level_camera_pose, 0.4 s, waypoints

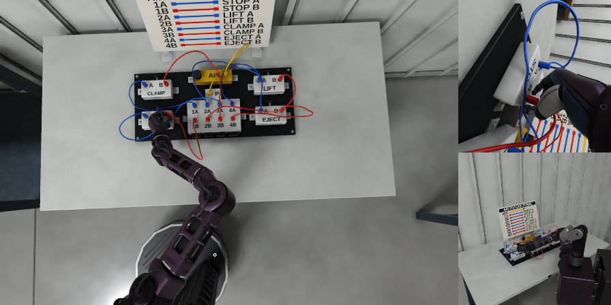R -242 1197 267, 40 61 68, -89 6 46, 14, tips 12 21 104, 13 58 105, 6 36 61, -8 34 54, -18 33 49. Base. Camera 2113, -1 99 11, 100 1 0
R439799317540561568411506546014t500500500i500500500m500500500r500500500l500500500 B500500500

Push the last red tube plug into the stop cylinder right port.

R439797317539562568411506546014t500499500i500499500m500500501r500500502
